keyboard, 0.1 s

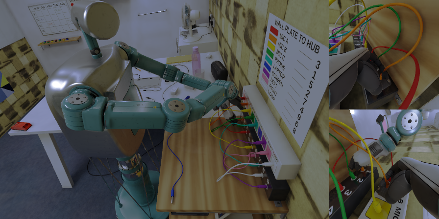R 295 615 756, 63 77 -14, 6 13 99, 0, tips 21 40 104, 20 49 105, 7 45 62. L 292 753 804, 64 77 4, 9 -12 99, 0, tips 18 -39 104, 19 -53 106, 7 -45 63. Base. Camera 778, -9 60 79, 99 15 0

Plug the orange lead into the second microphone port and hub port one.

R> a5 w1 thumb 0 1 0 index 0 -1 -1
